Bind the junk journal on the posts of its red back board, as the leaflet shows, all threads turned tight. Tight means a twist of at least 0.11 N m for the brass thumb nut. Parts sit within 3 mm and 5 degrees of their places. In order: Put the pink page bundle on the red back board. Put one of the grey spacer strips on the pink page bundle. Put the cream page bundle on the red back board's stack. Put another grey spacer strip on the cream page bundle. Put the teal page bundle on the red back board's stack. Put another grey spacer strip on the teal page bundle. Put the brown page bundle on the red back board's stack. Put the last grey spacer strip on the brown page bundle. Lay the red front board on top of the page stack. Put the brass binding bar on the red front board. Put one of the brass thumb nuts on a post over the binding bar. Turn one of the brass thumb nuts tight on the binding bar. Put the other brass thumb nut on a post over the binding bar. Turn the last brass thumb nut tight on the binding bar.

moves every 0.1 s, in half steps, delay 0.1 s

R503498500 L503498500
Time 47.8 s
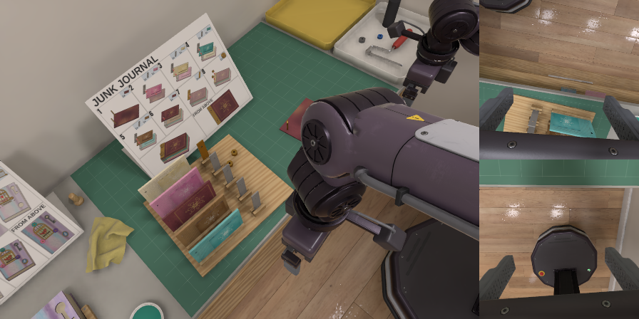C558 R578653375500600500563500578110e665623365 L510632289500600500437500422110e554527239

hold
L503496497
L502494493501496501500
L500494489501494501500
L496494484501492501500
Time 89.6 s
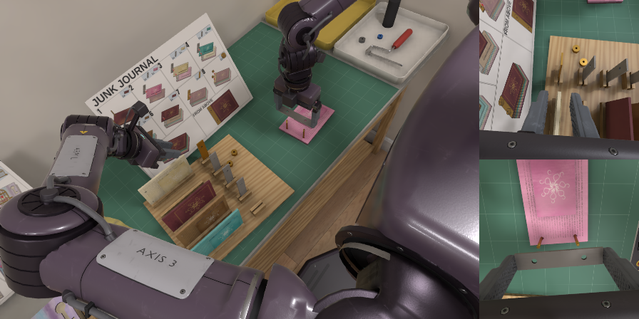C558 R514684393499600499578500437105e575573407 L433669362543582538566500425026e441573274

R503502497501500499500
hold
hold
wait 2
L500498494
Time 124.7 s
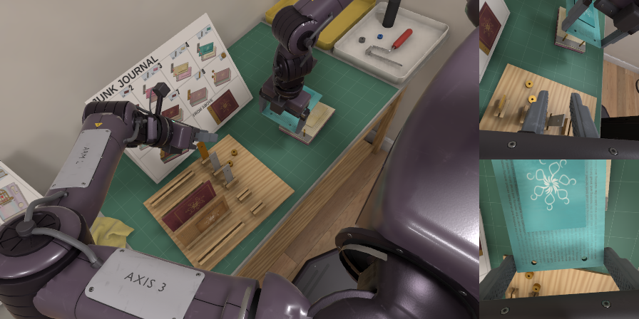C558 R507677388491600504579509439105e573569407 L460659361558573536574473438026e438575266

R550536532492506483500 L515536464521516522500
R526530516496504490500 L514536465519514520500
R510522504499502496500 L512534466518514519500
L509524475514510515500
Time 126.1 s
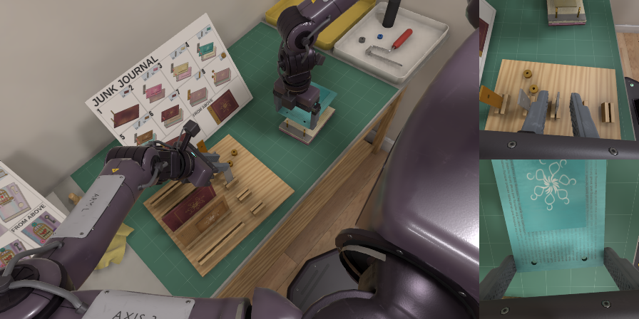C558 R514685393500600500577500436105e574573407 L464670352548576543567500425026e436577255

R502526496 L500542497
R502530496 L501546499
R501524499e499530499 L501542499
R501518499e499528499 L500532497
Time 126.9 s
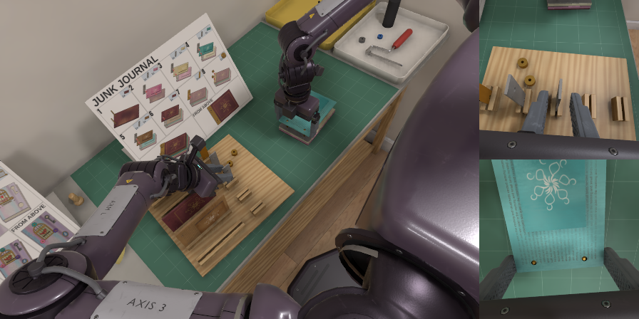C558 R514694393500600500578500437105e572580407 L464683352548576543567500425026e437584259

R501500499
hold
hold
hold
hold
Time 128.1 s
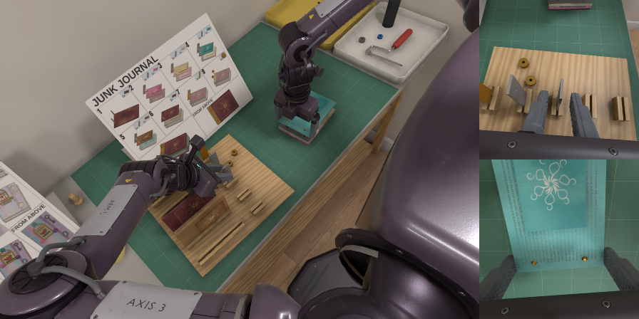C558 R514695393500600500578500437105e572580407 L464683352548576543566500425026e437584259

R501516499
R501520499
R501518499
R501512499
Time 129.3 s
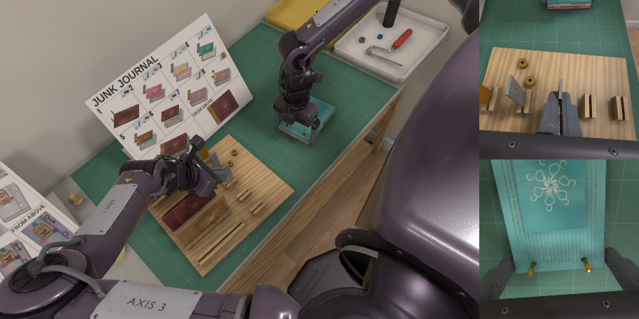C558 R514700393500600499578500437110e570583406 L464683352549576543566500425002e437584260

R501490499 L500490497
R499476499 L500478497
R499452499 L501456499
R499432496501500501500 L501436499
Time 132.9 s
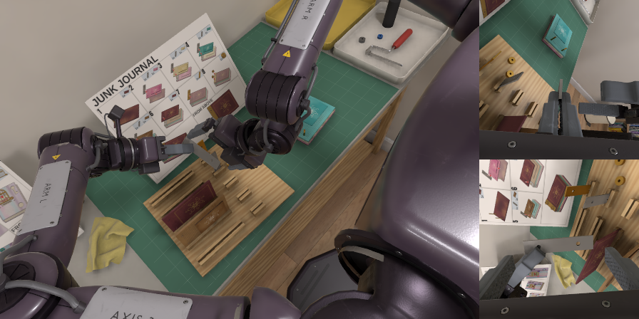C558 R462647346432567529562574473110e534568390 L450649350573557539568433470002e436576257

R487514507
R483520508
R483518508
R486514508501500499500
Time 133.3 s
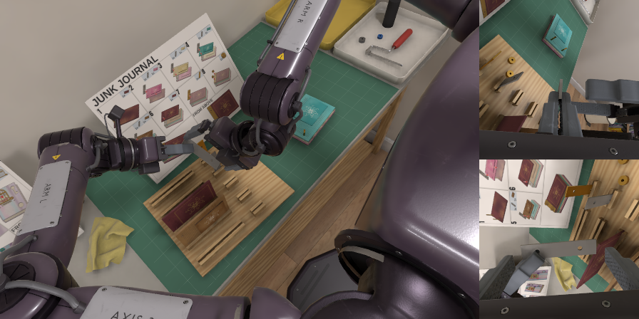C558 R458651348432567530562574473110e534570390 L450649350573557539568433470002e436576257

R490512507 L506498500
R491510505
R494508503
R497504500
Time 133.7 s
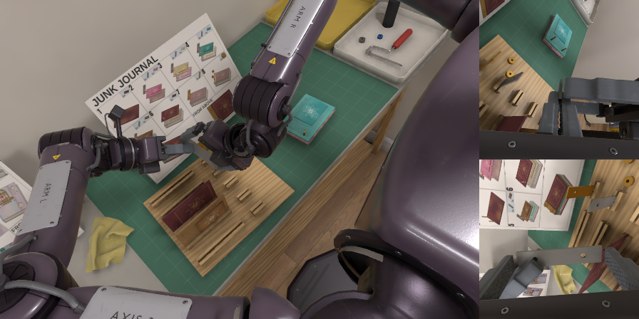C558 R455654350433568530562574473110e533571389 L450649350573557539568433470002e436576257

hold
hold
R503498500499500501480
hold
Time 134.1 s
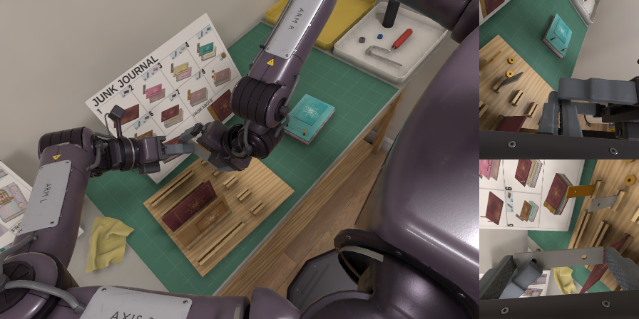C558 R454654350433567530562574473110e534571389 L450649350573557539568433470002e436576257

hold
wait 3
L504500499500500500524
hold
hold
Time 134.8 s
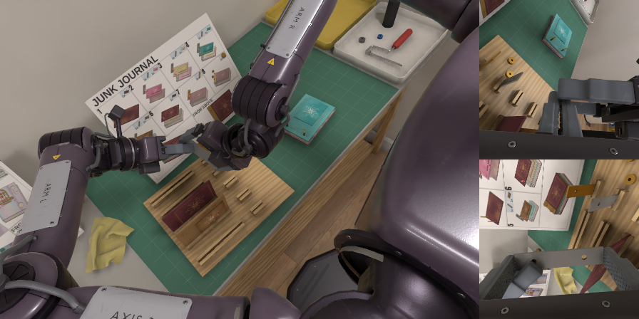C558 R455654350433568530562574473105e534571389 L450649350573556539568433470002e436576257

hold
L503498500
hold
L501496499
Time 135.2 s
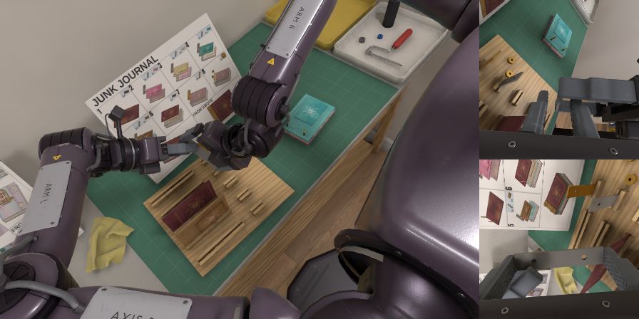C558 R454654350432567530562574473105e534571389 L450649350573556539568433470026e436576257

L496492496
R506500500 L488486490
R508502503500502497500 L481484483501504504500
R517504509497502494500 L481486477504506510500
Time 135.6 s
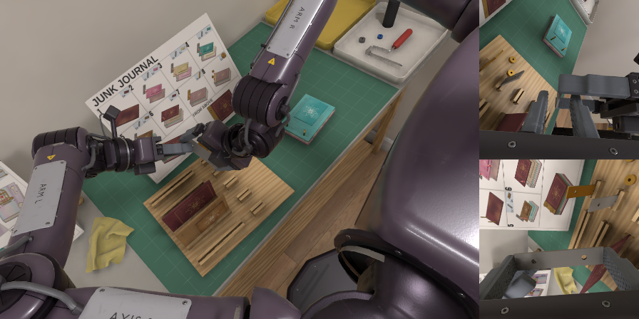C558 R455654350433568530562574473105e534571389 L448647349573557538568433470026e436575257

R538514525492504488500 L496502476508510514500
R560522543488506481500 L515520475511514520500
R575530553485508476500 L525528477513516526500
R582534557484510474500 L526532478515518527500
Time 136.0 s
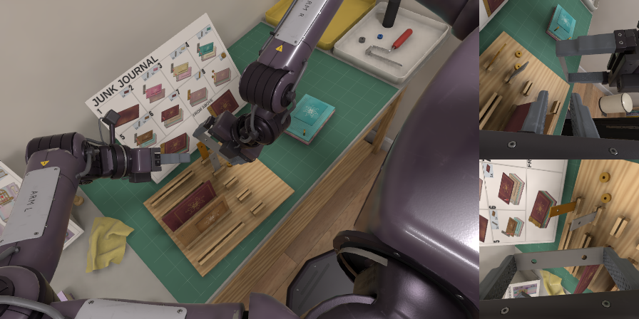C558 R466659359444579527570562464105e543570396 L448650343567565536574447457026e436571251

R583534559482510473500e567494536 L525534477513518526500
R583534559482510470500 L525534477515518524500
R583534559482510470500 L526534475515518524500
R583532559482510473500 L525534477515518527500
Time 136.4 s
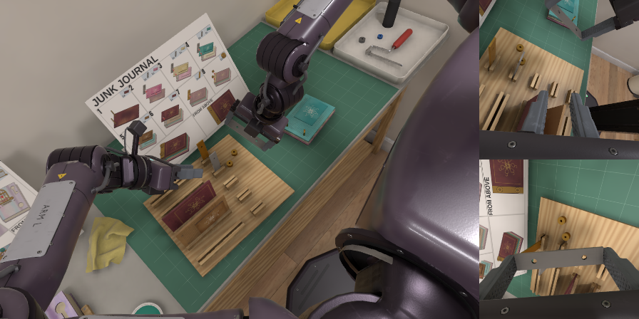C558 R484667372465592518578540451105e559570404 L453658338559573535575468442026e435570246

R585532560482510473500 L523534475515518527500
R586532559484510471500 L525532477513518526500
R585532557484510471500 L523532478513516526500
R581532556484510471500 L522530479514516523500
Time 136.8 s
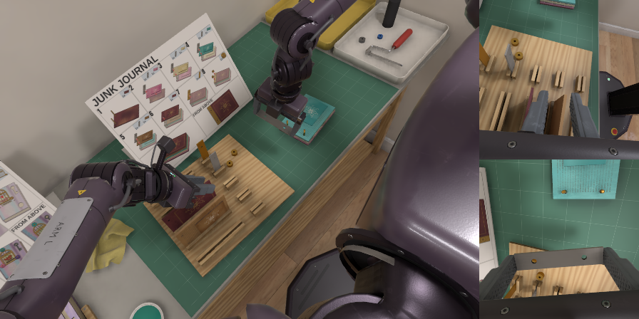C558 R503675385486599508580516442105e572571407 L458666333548580536570490430026e436570242

R567536544486508477500 L516522485509512516500
R549538531491506484500e503510500 L509512489507508510500
R528532518495504491500 L504504493
R508520506499502496500 L503500497
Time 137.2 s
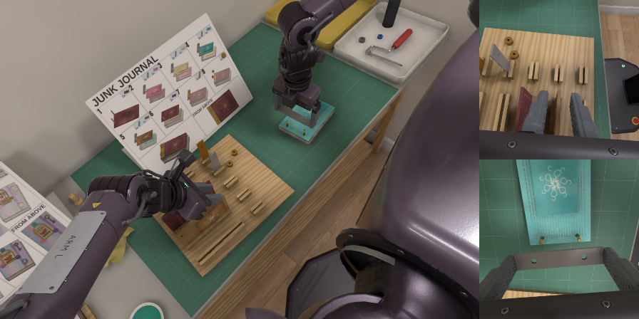C558 R514683393499600500578500437105e575573407 L461669331543582538566500425026e436571239

hold
hold
R501498499
hold
hold
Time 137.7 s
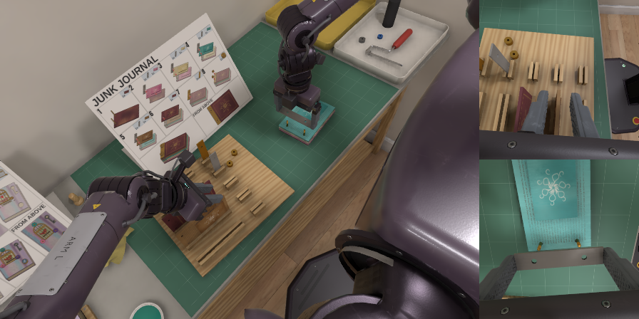C558 R514684393500600500577500437105e574574407 L461669331544582538566500425026e436571239

hold
R500500497 L500500497
hold
R500498497 L500500497
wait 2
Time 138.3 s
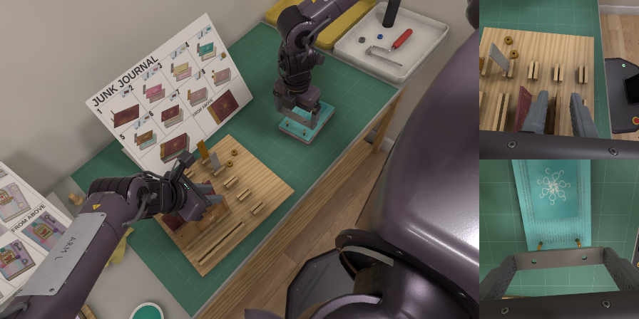C558 R514684392500600500577500437105e574574407 L460669331544582538566500425026e436571239

hold
R501504499 L501504499
R501512499 L501512499
R501524499 L501526499500500503500
R501530499 L503534497
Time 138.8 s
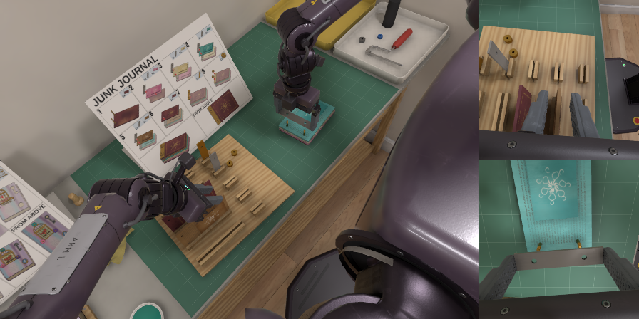C558 R514687392500600500577500437105e573575407 L460673331543582538566500425026e436573240

R501528499 L503532497500500500500
R501524499 L501526499
R501518499 L503518497
R503512497 L501510499
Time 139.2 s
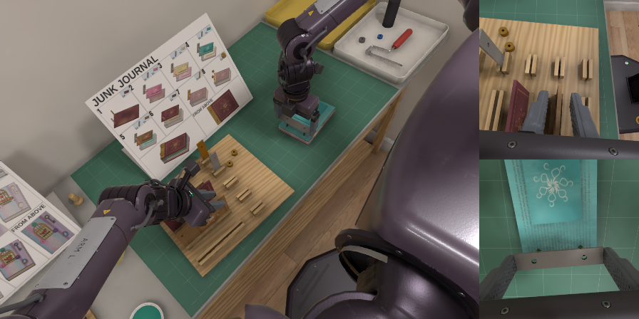C558 R514693393500600500577500437105e571578407 L461679331543582538566500425026e435576242

R500506497
R501504499
hold
hold
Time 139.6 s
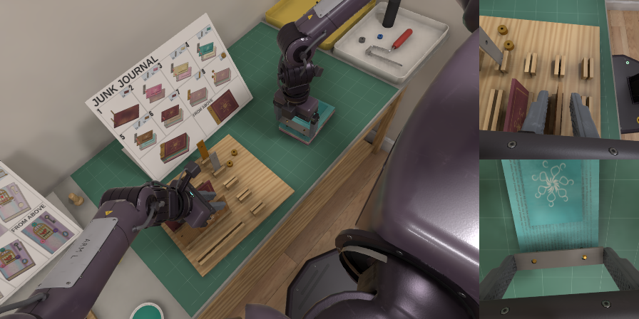C558 R514694392500600500577500437105e571579406 L460679331543582538566500425026e435576243

hold
R501504499 L501498499500500500474
R501512499
R501518499
R501518499
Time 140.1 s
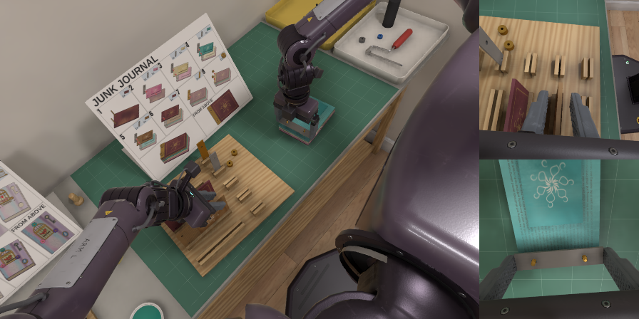C558 R514697392500600500578500437105e570580406 L460679331543582538566500425023e435576243

R501512499
R501506499500498500510
R501502499
hold
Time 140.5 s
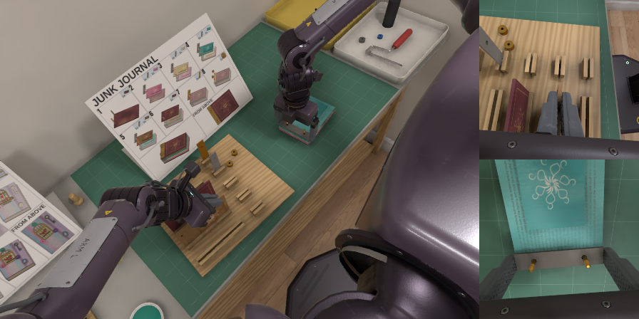C558 R514699392500600500578500437105e569581406 L460679331543582538566500425004e435576243

hold
hold
hold
hold
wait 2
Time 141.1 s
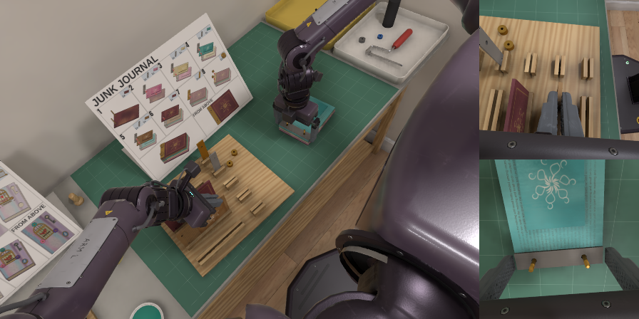C558 R514699392500600500578500437110e569581406 L460679331543582538566500425004e435576243

R501490499 L501490499
R501476499 L501476499
R500452497 L503452497
R497430494501500504500 L502430496
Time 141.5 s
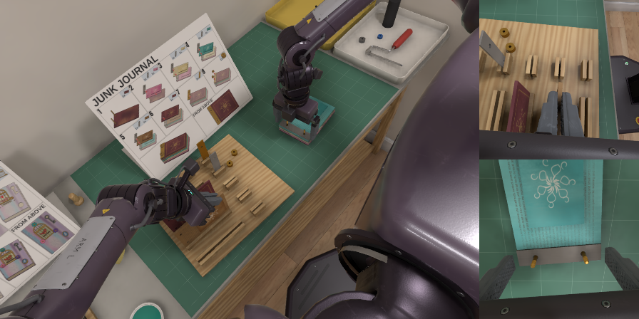C558 R513693392500600500578500438110e571579407 L460674331543582538566500425004e436573240

R488422481505498509500 L501410499
R473424465510496513500 L501398499
R457432449512492519500 L503396500
R448438439515490524500 L501402504497498497500
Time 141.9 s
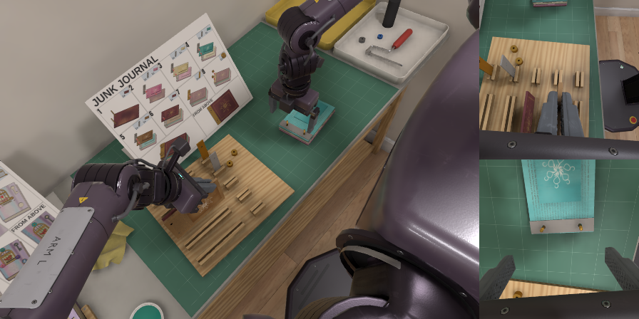C558 R507677385489599506580512441110e574572407 L461653331543582538566500425004e437565234

R444442435515490527500 L499426520495494491500
R442442433516492529500 L502454540490492487500
R442440433518492527500 L503482558485488481500
R444440435516490526500 L502500569482482475500
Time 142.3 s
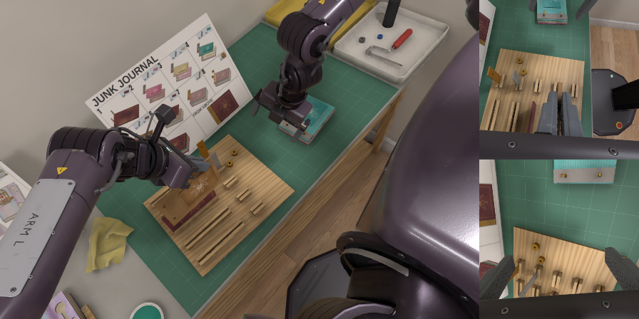C558 R494664371468593517578536449110e566569405 L460642339548580535571488430004e437562241

R444440435515490527500 L502508575482480473500
R444438432516490529500 L502508575481482474500
R447438429518490527500 L504506571482482475500
R447440432518490527500 L504506571482480475500
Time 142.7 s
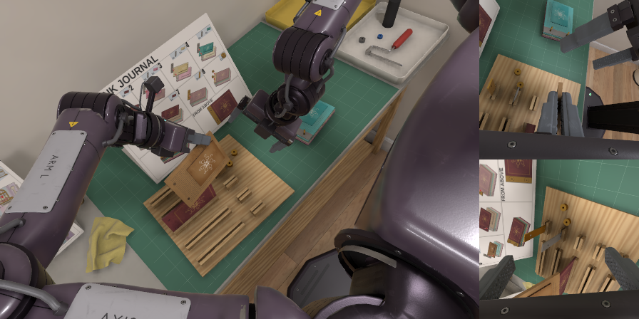C558 R482651357448582525572557461110e550564399 L461644356560574531574463444004e437567260

R444444435515490527500e421472448 L502508572482480475500
R443454443514492523500e425456439 L501508574482482475500
R444484467511494517500e446474452 L502506572482482475500
R448514492507496510500e472510479 L503506567484484477500
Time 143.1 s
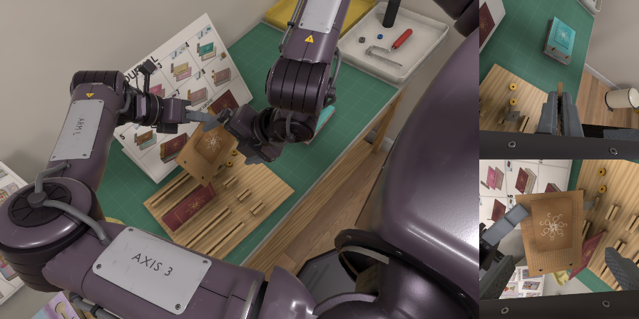C558 R470642345434570529564572471110e536558389 L460645370568567530572444459004e441571275

R460524505e496530504 L502504551489488483500
R476520509e505526511 L503500533493492490500
R491512505e507516510 L504498513
L504498499500498500500
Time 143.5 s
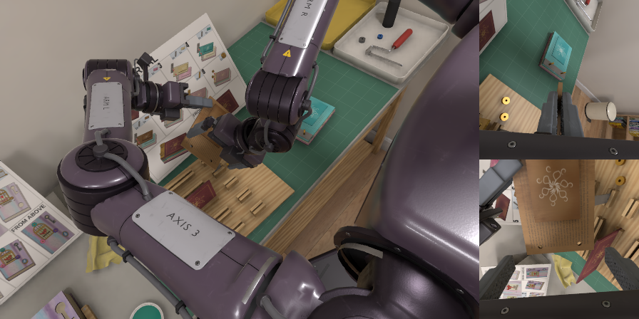C558 R462647347432568529562574473110e533562387 L460646380574561530568433470004e450577291

hold
L500498494
hold
R501500501
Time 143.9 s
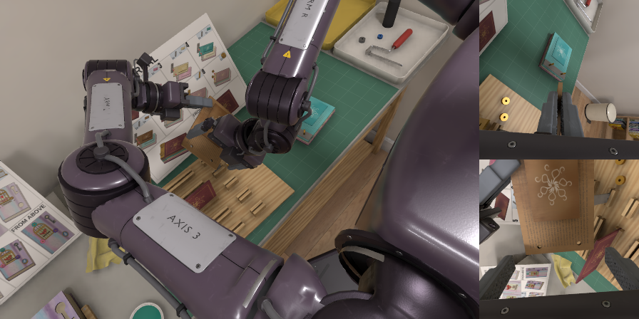C558 R462647346432568529562574473110e533563388 L460646380573561531568433470004e450577290

R499502501
R494506503
R487514504501500501500
R481520507
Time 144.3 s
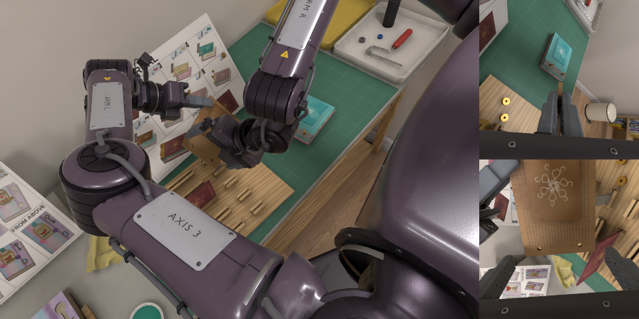C558 R460649348432567529562574473110e533564388 L460646380573561531568433470004e450577290

R480522508
R484518507
R489514505
R490510504
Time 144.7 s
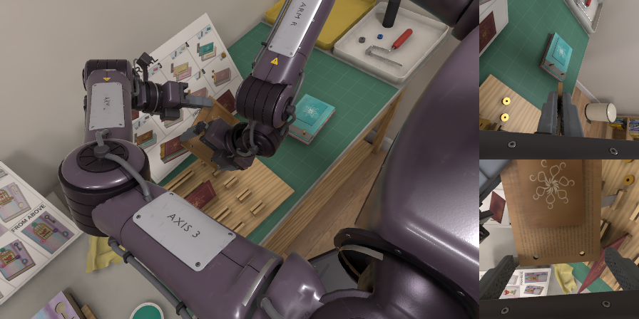C558 R455653350432567530562574473110e532565387 L460646380573561531568433470004e450577290

R494506500
R497504500
hold
hold
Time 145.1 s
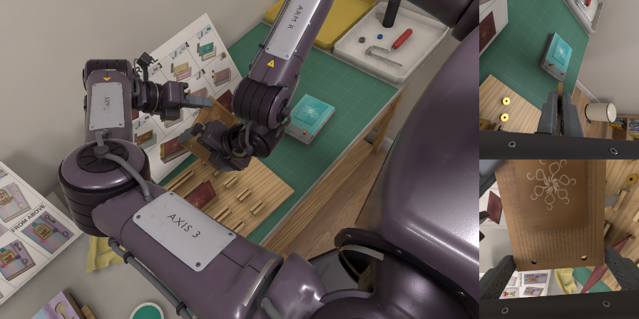C558 R454655350432567529562574473110e532566387 L460646380573561531568433470004e450577290

hold
R503498497500502500480
hold
hold
hold
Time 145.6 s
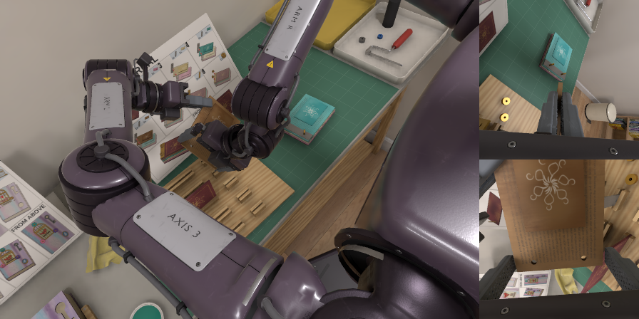C558 R454654350432567530561574473105e531566387 L460646380573561531568433470004e450577290

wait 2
L504498496500500500522
hold
R501498499
L503498497
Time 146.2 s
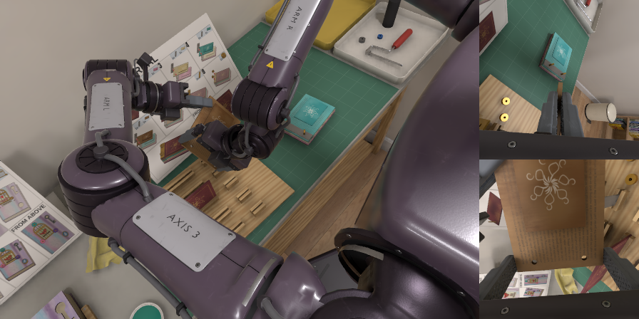C558 R454654350432567530561574473105e531566387 L460646380573561531568433470009e450577290

hold
hold
L500496494
L493488493
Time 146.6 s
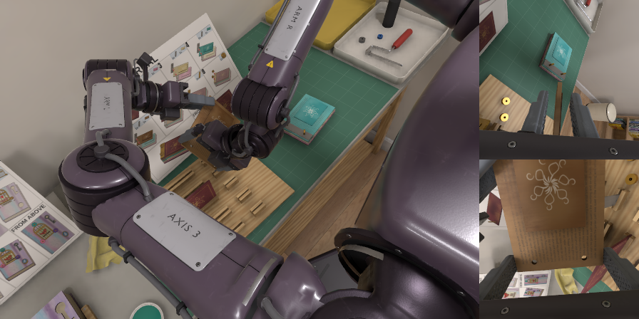C558 R454655350432567530561574473105e531566387 L460646380573561531568433470026e450577290

R506500500 L482482487501500501500
R511502503500500497500 L475480480504502504500
R525508515495502491500 L478488477508506509500
R547518532491506484500 L489502477512510516500
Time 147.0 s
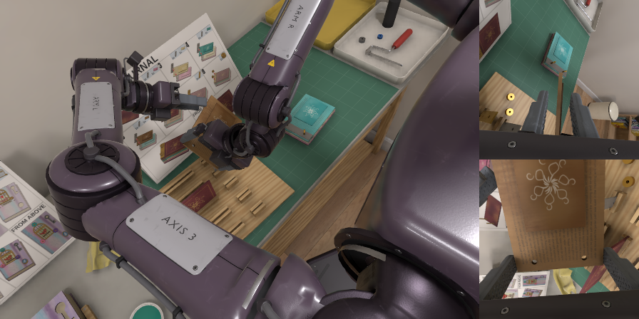C558 R456655351433569529563573472105e532566387 L455643377572562531569435468026e448574288

R567526547488508478500 L499516476516514520500
R578532556484510474500 L503520477519516520500
R583534559482510473500 L505522479521516522500
R585534560482510470500 L506522478521514522500
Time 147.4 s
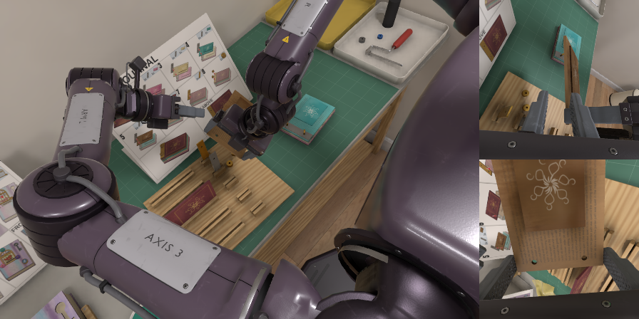C558 R470662362448582525572557460105e543565395 L454646373566568532573451452026e444572281

R585534557482510470500 L505522476521514522500
R585534557484510471500 L502522476519516523500
R585532557484510471500e557502520 L502524476519516523500
R583532559484510471500e549500514 L503522477521516522500
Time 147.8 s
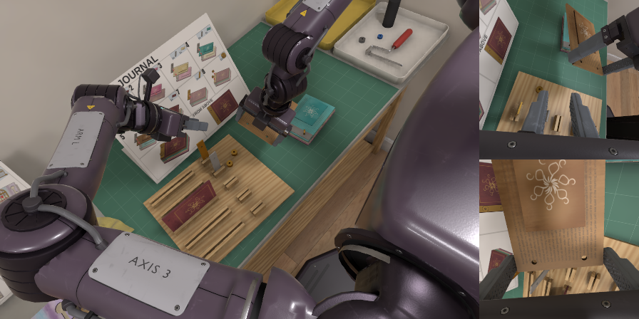C558 R491670377472595515579531447105e562566404 L455653367557574536573476436026e440570271

R583532559484510471500e552516514 L502524479521514522500
R583530556482510473500e553528513 L502526479519514520500
R575532550484510474500 L502536482515512516500
R558538538488506478500 L502552487511508512500
